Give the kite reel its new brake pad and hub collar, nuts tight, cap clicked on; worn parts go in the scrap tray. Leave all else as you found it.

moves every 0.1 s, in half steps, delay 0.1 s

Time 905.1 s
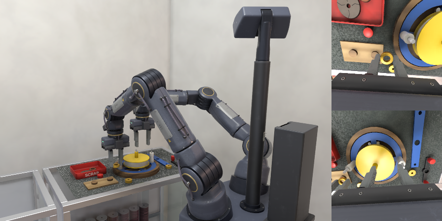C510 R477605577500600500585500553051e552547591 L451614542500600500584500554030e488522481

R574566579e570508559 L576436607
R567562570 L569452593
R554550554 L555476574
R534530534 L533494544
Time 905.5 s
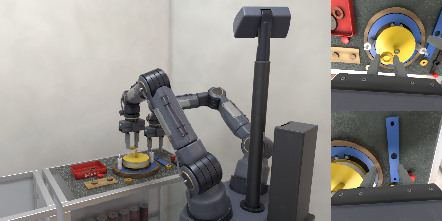C510 R491618594500600500585500553051e567548604 L465602564500600500584500554030e492522492

R515514515500500500500 L515498519
hold
hold
hold
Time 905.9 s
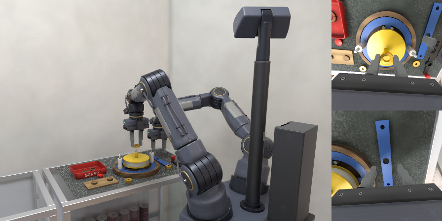C510 R494621597500600500584500554051e571549606 L468602568500600500584500554030e493523496

hold
hold
R500498498
L500500496
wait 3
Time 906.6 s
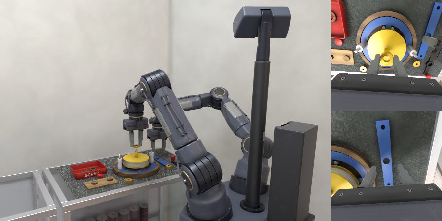C510 R494621597500600500585500553051e570549606 L468602568501600500584500554030e493523496

R502502498 L504514498513500509500
R502506498 L506528496523500516500
R502508498 L506526494525500516500
R502508498 L504516498521500513500
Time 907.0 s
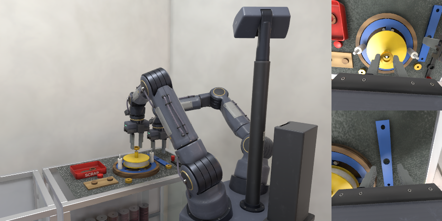C510 R494622597500600500585500553051e570549606 L468606568495600508584500554030e494521492

R502510498 L500508502513500507500
R502512498
R502514498 L498500502
R502516498 L498500504
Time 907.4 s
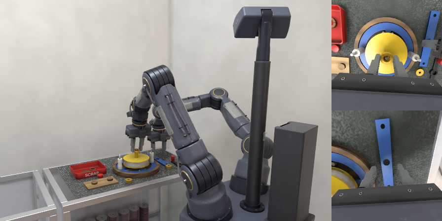C510 R494624597500600500584500553051e570550607 L468608568489598518584500554030e496519488

R502516500 L498500504498500498500
R502514500 L500500502496500496500
R502512500 L500502500489500493500
R502512498 L502504500483500489500
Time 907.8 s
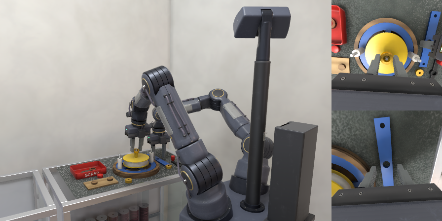C510 R494627597500600500584500554051e569551607 L468608568490598516584500554030e495520490

R500510498e498512506 L504506498479500487500
R500506498 L504506496481500487500
R502502500 L504504496489500493500
hold
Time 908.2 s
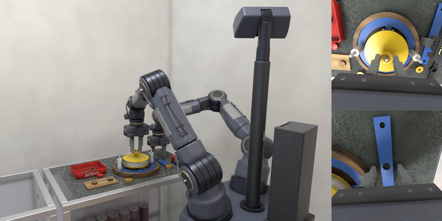C510 R494630597500600500585500553051e569552608 L468610568499600502584500554030e492524497

hold
hold
L502520498
R502500498500500500460 L502538498498500500521
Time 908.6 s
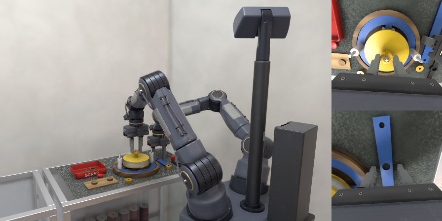C510 R494630597500600500585500553051e569552608 L468610568500600501584500554030e492524497

R502500498500500500460 L502530498
R502498498500500500460 L502510498
L502500498
R500498498500500500460
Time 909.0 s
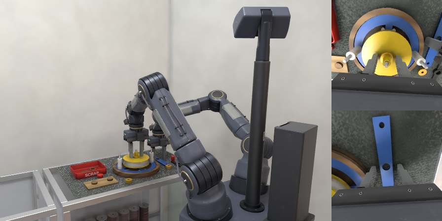C510 R494630597500600500585500553045e569552608 L468616568500600500584500554050e491526499

R500500498500500500469
R502498498
R502492498 L502492498
R502480498500498500500 L502480498502500500496
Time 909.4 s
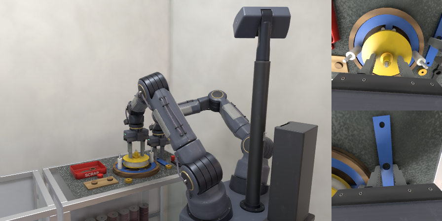C510 R494630597500600500585500553029e569552608 L468616568500600500584500554051e491526499

R500450496500496502500 L501456490
R495420492500488502500 L498442476
R482400477502464500500e488480479 L496456446
R467404460502438498500e468492476 L492488418
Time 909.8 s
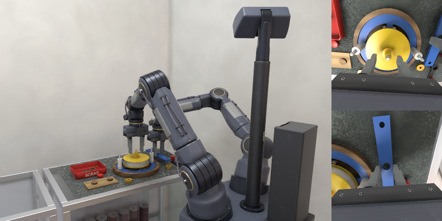C510 R493620596499600500582501557029e570548606 L468608566500600501584500554047e492523495

R456428447500418500500e450504475 L487520405
R452454441500408500500e444512474 L487542401
R450476439500404500500e438522472 L491552400
R448486437500400500500e436526468 L491552402
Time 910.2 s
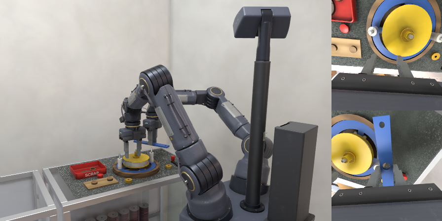C510 R485605586500600500540500592029e562548601 L466610548500600501584500554047e494519481

R452492437500402500500e439524464 L495542422
R454494441500406502500e443522462 L496530442498500500500
R461494453500422502500e453518465 L500514470
R472496466500442502500e464514472 L501504490
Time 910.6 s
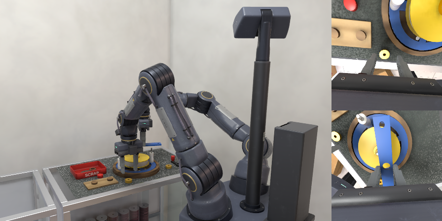C510 R474603573500600500471501596029e549553593 L464620531500600501584500554047e495518473

R487498483500470502500
R500498494
hold
R504498500500500500500
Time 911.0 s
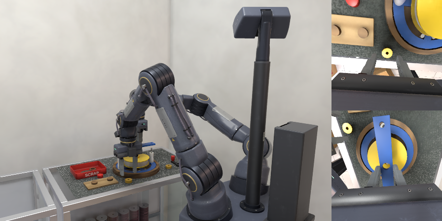C510 R470602569500600500446500584029e545555590 L464621530500600500584500554047e495518472

hold
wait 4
R504498500
L504498502
hold
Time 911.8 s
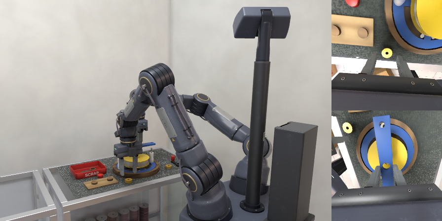C510 R470602569500600500446500584029e545555590 L464620530500600500584500554047e495518472

hold
hold
R502510502515500509500
R502522502525500516500
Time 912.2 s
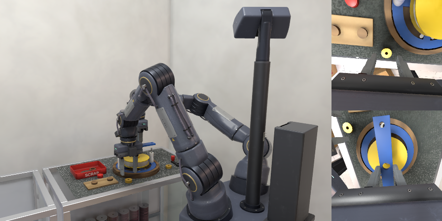C510 R470603569499600500446499584029e545555590 L464620530500600500584500554047e495518473

R504522500523500514500
R504514500513500509500
R502510502
R502506502500500500500
